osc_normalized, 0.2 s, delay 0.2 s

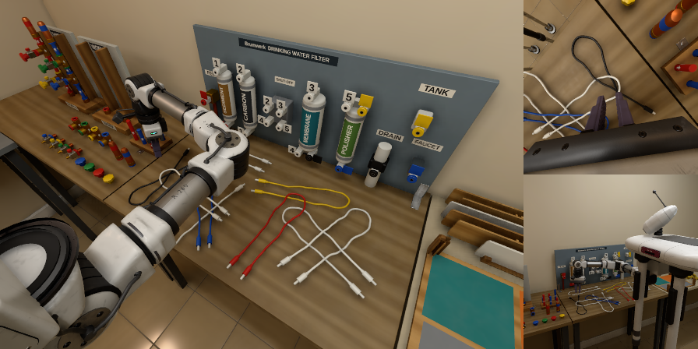R 642 371 124, -12 5 -99, 49 87 -1, 19. Base. Camera 294 -296 684, 57 39 -72, 54 -84 -4

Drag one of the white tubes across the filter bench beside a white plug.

[-0.001, 0.023, -0.088, 0.001, -0.006, 0.171, 0.66, 0.000, 0.000, 0.000]
